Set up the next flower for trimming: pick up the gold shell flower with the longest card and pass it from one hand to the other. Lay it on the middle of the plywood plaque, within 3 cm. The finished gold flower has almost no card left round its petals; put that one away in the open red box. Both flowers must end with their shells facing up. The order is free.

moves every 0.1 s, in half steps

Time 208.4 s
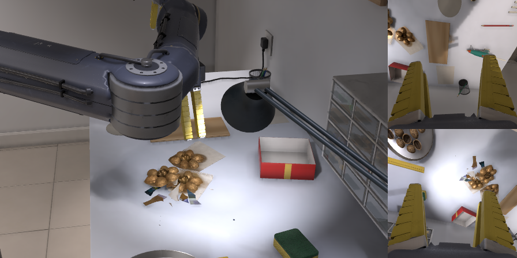C528 R498636509500600500462500592110e487580424 L481627650500600500462500592110e400583673

hold
R498506504497494500500
R496514511493484501500
R492526522486470502500
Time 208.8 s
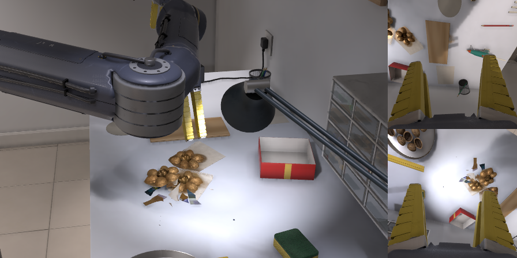C528 R498638511500600497455503589110e488580426 L481627650500600500462500592110e400583673

R490538535479456500500
R488548542473446499500
R486552543472440500500
R486554543470440502500e522528601
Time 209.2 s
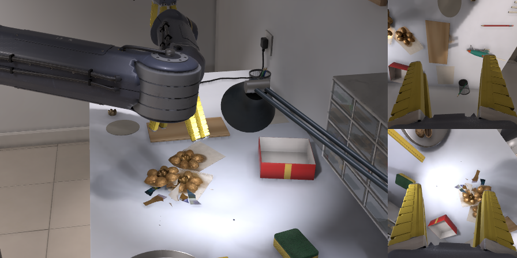C528 R495647519504598479424517563110e494583443 L481627650500600500462500592110e400583673

R486554546470440502500e515532602
R487552547470440499500e510534602
R488552544470438499500
R488552544472438500500
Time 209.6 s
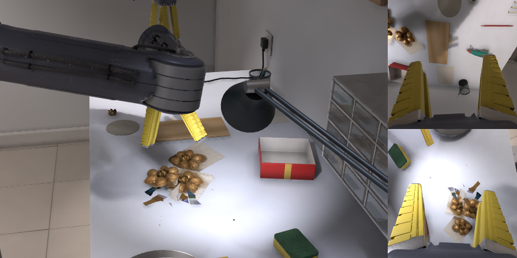C528 R492659528517591463406526520110e496590464 L481627650500600500462500592110e400583673

R487552547472440500500
R487552547472440500500
R486552546472440500500e487532584
R486552546472438500500e486522582
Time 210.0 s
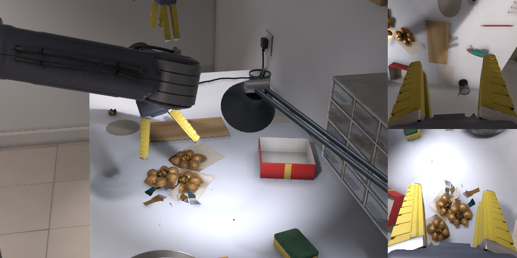C528 R490669538534583455407524474110e494597482 L481627650500600500462500592110e400583673

R487552547472438500500e482524578
R487552547472438500500e478526573
R487552547473440499500e475536563
R487550547474442501500e473544552
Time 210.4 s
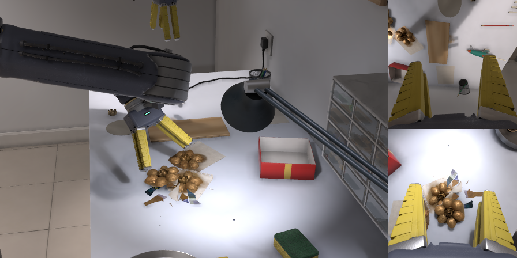C528 R487680547553574458428514432110e489603498 L481627650500600500462500592110e400583673

R488550544474444501500e473540546
R491540536477452501500e477534532
R492530528484464500500e483532517
R497516515492478499500
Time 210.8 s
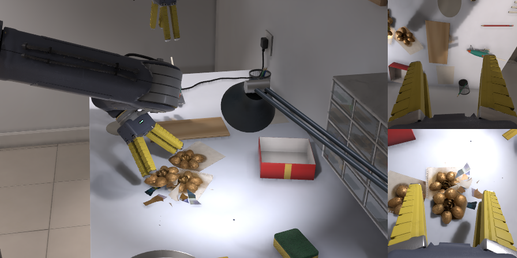C528 R485688554565568466452502413110e484610506 L481627650500600500462500592110e400583673

R498508504
hold
hold
R500502500
R501520502
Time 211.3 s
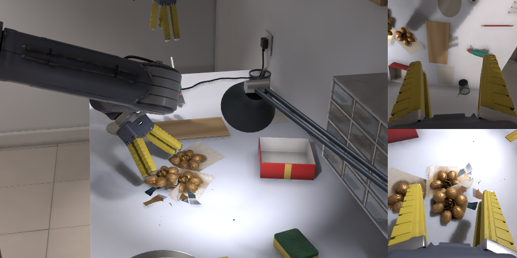C528 R485688555566568467453502412110e484612506 L481627650500600500462500592110e400583673

R501538502500498500500
R503548500
R503546500500498500500
R500536500
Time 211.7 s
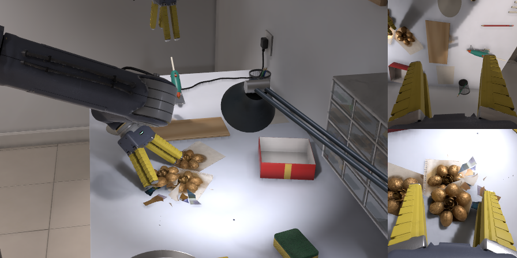C528 R486697555566568467454501411110e481619505 L481627650500600500462500592110e400583673

R498524501
hold
R500508500
hold
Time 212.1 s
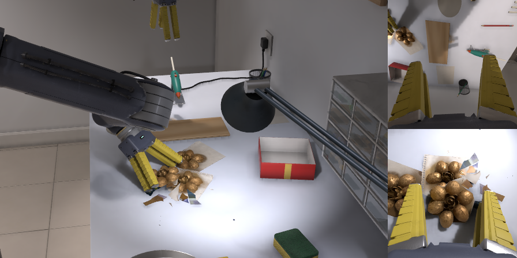C528 R486699555565568467455500411110e480621505 L481627650500600500462500592110e400583673

hold
R499504498504500499490
R499500498504500499485
hold
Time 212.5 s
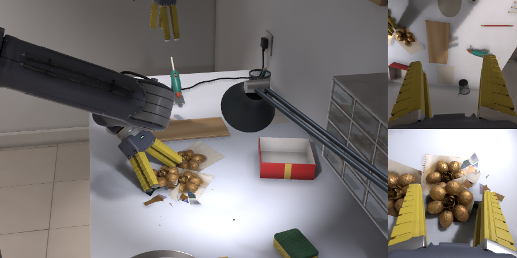C528 R486699555565568467455500411110e480621505 L481627650500600500462500592110e400583673

R498498501503500497481
R497496503503500497500
R497498503503500497488
hold
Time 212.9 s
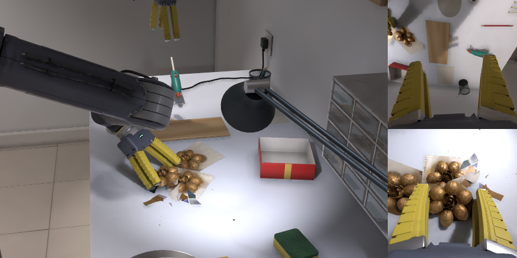C528 R485699555566568467455501411090e480620505 L481627650500600500462500592110e400583673

hold
hold
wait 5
R500500500
R500494500
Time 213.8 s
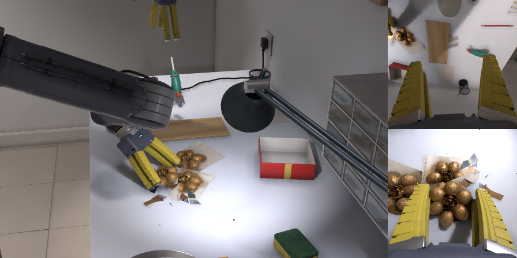C528 R485698555566568468455501411089e480620505 L481627650500600500462500592110e400583673

R500482500
R500466500e512480498
R500458500
R500456500
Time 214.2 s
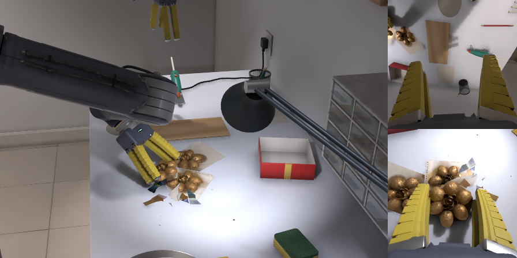C528 R485693555566568468455502411089e482617505 L481627650500600500462500592110e400583673

R501460502
R500476500
hold
hold
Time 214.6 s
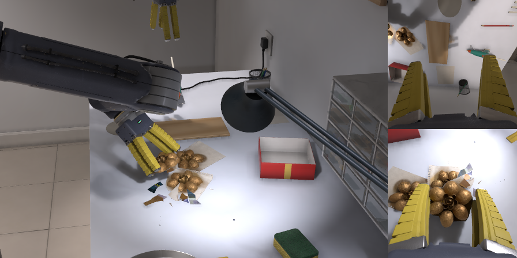C528 R485687555566568468455502411089e484611506 L481627650500600500462500592110e400583673

hold
R521494506500498500500
R546486511500494500500
R578476518499488498500
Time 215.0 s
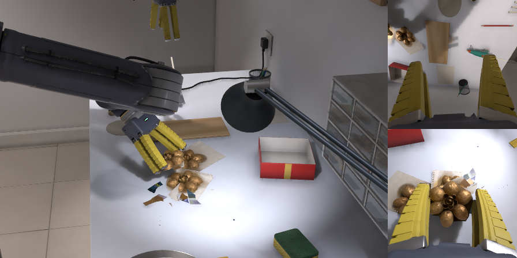C528 R491686557567568470457501410089e485611504 L481627650500600500462500592110e400583673

R600470523499482496500
R618468526499480496500
R625470528499478496500
R629476530499478496500
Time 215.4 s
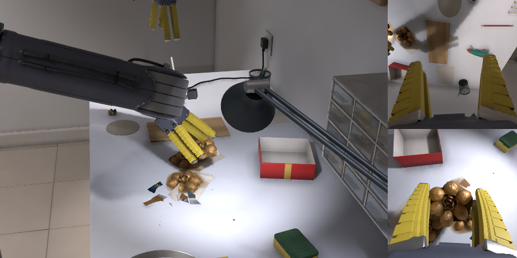C528 R515680562572566478470501405089e487610497 L481627650500600500462500592110e400583673

R629482533499478496500
R631490531500478497500
R629496533502476496500
R631502531500476494500e502480514
